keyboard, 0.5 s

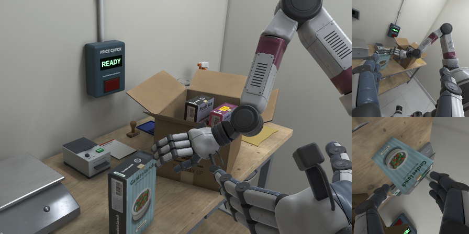R 11 456 746, -80 59 6, -53 -66 -53, 88, tips 0 -56 146, 23 50 147, 0 50 147, -23 51 147. L 149 221 352, -11 11 99, 91 -39 15, 126, tips 0 76 145, 23 -74 147, 0 -74 147, -23 -74 147. Camera 708, 3 40 92, 100 -7 0

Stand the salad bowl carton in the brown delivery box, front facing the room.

R> a19 r19 w10 k17 e5 l10 x2 thumb 0 0 -1 index 0 2 0 middle 0 2 0
